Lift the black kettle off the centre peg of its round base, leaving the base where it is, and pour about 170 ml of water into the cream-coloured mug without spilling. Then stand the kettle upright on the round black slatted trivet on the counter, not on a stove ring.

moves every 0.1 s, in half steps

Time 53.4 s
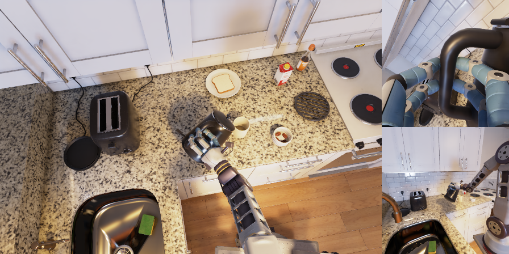C565 R502706344448507585561573531017t519488645i518521646m482517646r482485645e538639219

R551512537498508504500
R540508528499506502500
R528504520501502503500
R517500510
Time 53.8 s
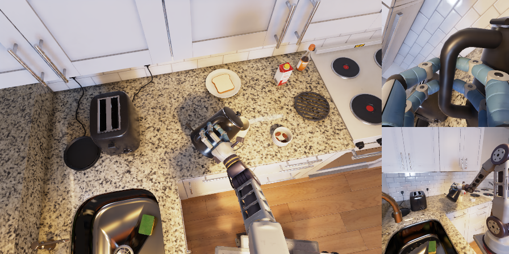C565 R511709351451507587560575527017t519488645i518521646m482517646r482485645e539640227

R507498503i501459476r501534481
R502496501501502498500
hold
R500494500501500498500
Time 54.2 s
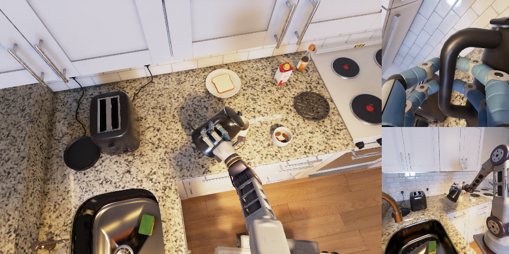C565 R512710351452508587560576526017t519488645i518521646m482517646r482485645e539640227

hold
hold
R501494498502500496500
hold
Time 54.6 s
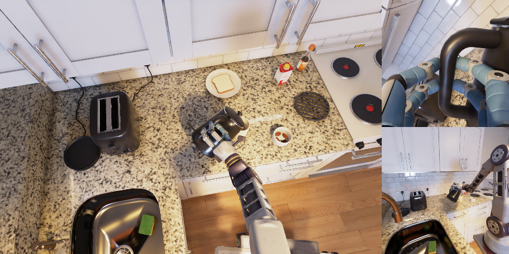C565 R512710351452508587560576526017t519488645i518521646m482517646r482485645e539640227

hold
hold
R513494506495500511500
R526492515487500523500
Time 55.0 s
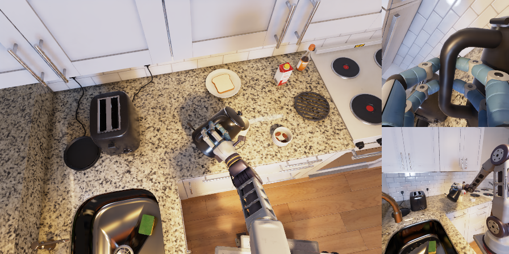C565 R513709352452509587558578525017t519488645i518521646m482517646r482485645e539640227

R531494519485500526500
R532496517485500526500
R531486519485500526500
R530472516486500525500
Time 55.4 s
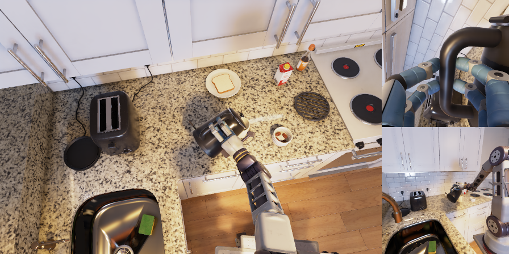C565 R519709355450509586543589516016t519488645i518521646m482518646r482486645e541641231

R528470515488500521500
R526474515490500517500
R523478513491500515500i501459476m501461477r501532482
R516482508493502514500
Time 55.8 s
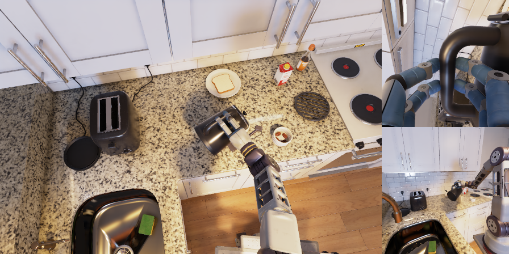C565 R525704359448509585528596507016t518488645i518520646m482519646r482487645e542641231

R511488505495502511500
R507490503497500507500
hold
hold
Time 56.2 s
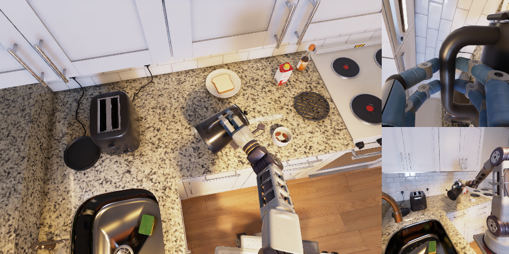C565 R527702360448509585523597504016t518488645i518520646m482519646r482487645e543641232

R500496500t500520490r501530483
R500496500498500504500
hold
hold
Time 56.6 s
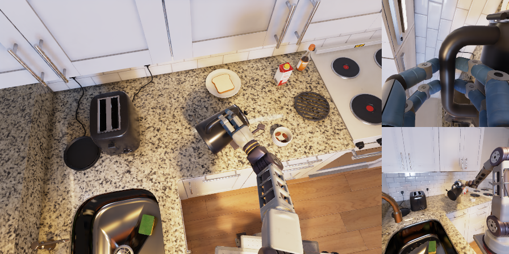C565 R527703360448509585523597503016t518488645i518520646m482519646r482487645e543641232

hold
hold
hold
R501494498
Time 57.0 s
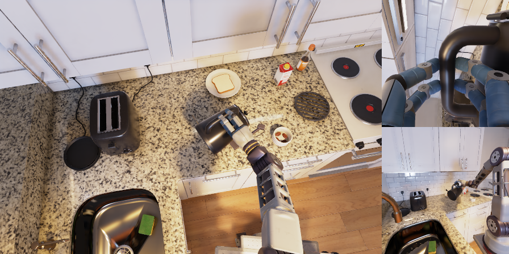C565 R527703360448509585523597503016t518487645i518520646m482519646r482487645e543641232

hold
hold
hold
R509490504496500509500
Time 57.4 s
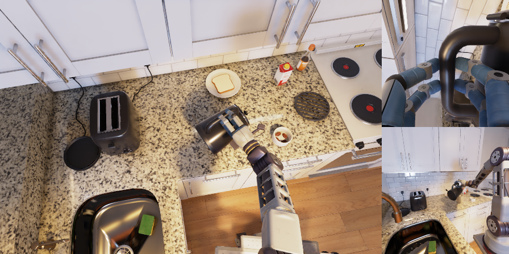C565 R527702360448509585523597503016t518488645i518520646m482519646r482487645e543641232

R516484508493500514500
R514486507
hold
Rt501521489m500459476r500530484
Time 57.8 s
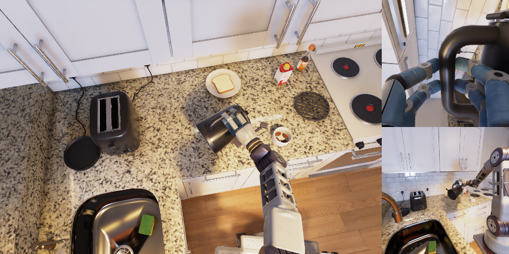C565 R529701361448509585518598501016t518487645i518520646m482520646r482487645e544642232

hold
R501496498498500504500
hold
hold
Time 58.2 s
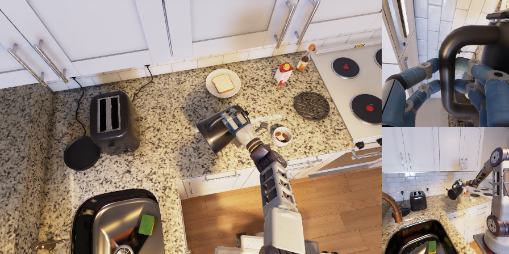C565 R529701361448509585517599500016t518487645i518520646m482519646r482487645e544641232

hold
hold
hold
hold
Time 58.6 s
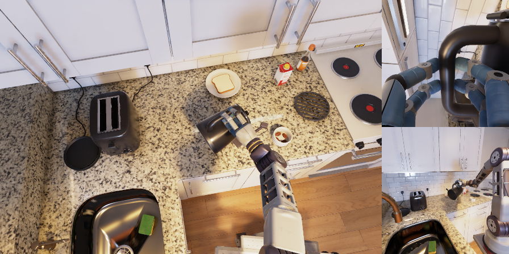C565 R529701361448509585517599500016t518487645i518520646m482520646r482487645e544641232

hold
hold
hold
hold
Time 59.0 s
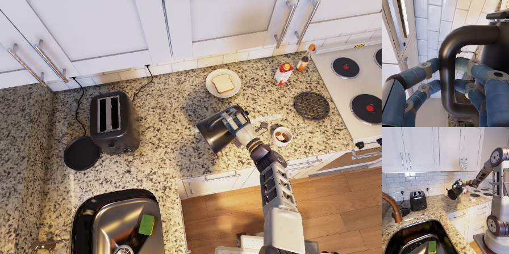C565 R529701361448509585517599500016t518487645i518520646m482520646r482487645e544641232

hold
R504492502497500505500
R506490505497500507500
hold
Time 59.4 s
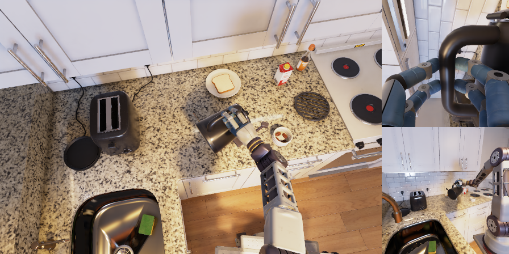C565 R530700362447509585515599499016t518487645i518520646m482519646r482487645e544642233

R502496501498500504500
hold
hold
R501496498
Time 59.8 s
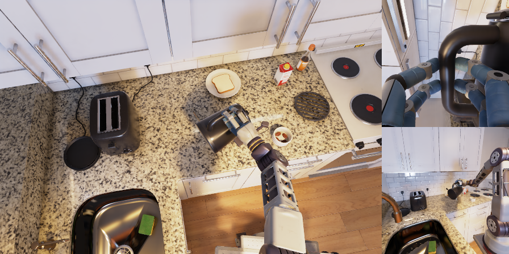C565 R530700362447509585515599499016t518487645i518520646m482520646r482487645e544642233

hold
hold
hold
hold
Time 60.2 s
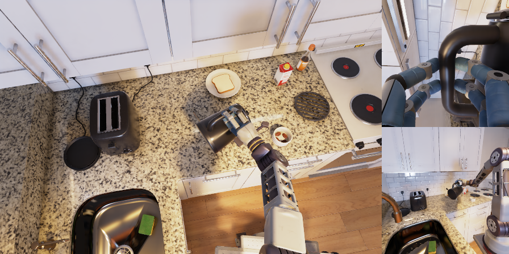C565 R530700362447509585515599499016t518487645i518520646m482520646r482487645e544642233

hold
hold
hold
hold
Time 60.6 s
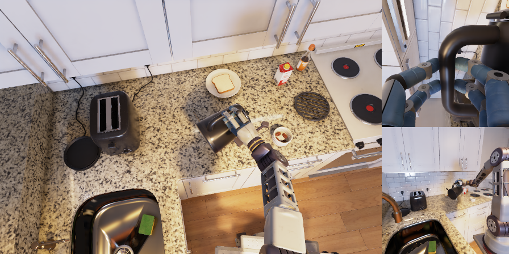C565 R530700362447509585515599499016t518487645i518520646m482520646r482487645e544642233

hold
hold
hold
hold
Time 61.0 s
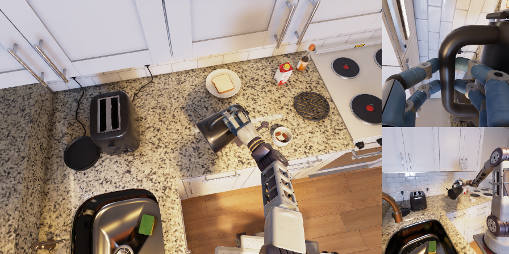C565 R530700362447509585515599499016t518487645i518520646m482520646r482487645e544642233

R504494502497500505500m500459475r500529484
R505492503497500507500
hold
hold
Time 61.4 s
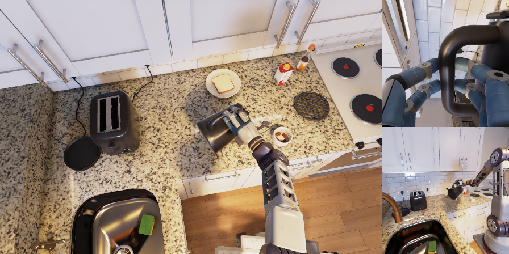C565 R531700362447509584513599498016t518487645i518520646m482519646r482487645e544642233

R502496501
hold
hold
hold
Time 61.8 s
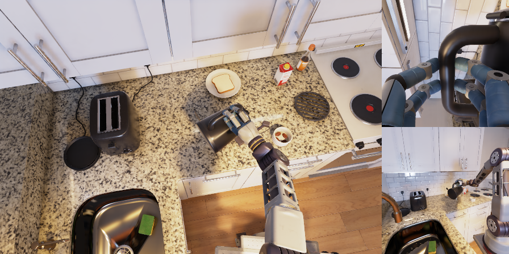C565 R531700362447509584513599498016t518487645i518519646m482519646r482487645e544642233

hold
hold
hold
hold
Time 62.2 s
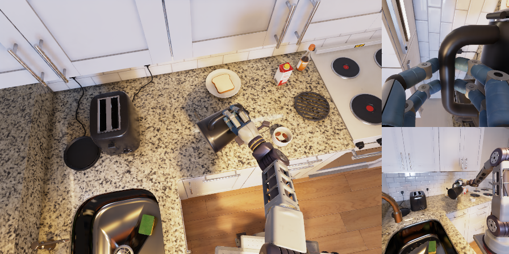C565 R531700362447509585513599498016t518487645i518519646m482519646r482487645e544642233

hold
hold
hold
hold
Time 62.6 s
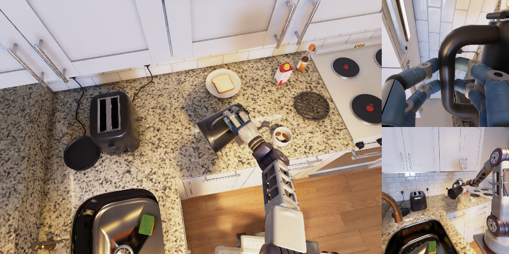C565 R531700362447509585513599498016t518487645i518519646m482519646r482487645e544642233

hold
hold
hold
Rm499458474r499529484
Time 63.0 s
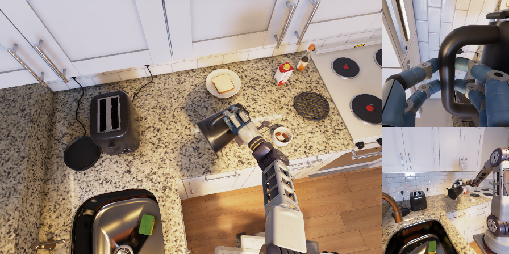C565 R531700362447509585513599498016t518487645i518519646m482519646r482487645e544642233

R499498497499500502500
R485506489506500492500
R469514481513500482500
R462520478515500478500
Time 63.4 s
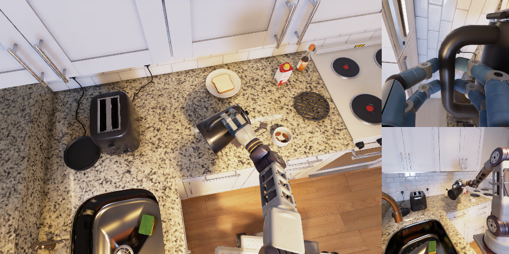C565 R528702360448509585521598503016t518487645i518520646m482519646r482487645e543641232

R464522477513500477500
R466526478514500475500
R465526479515500476500i499461477m499459474r499529484
R467516480515500476500
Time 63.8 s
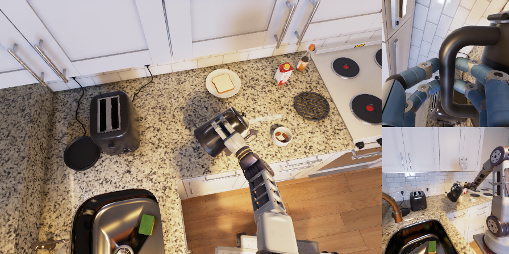C565 R520708356450509586539591513016t518487645i518520646m482519646r482486645e541641231

R471506482514498475500
R484498488509498485500i499461477m499459474r499531483
hold
hold
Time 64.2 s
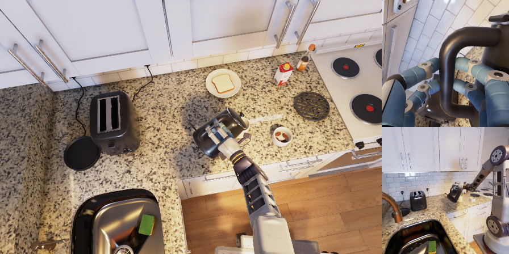C565 R516709353450509586549585519017t519487645i518520646m482518646r482486645e540641229

hold
R500496500501500498500
hold
hold
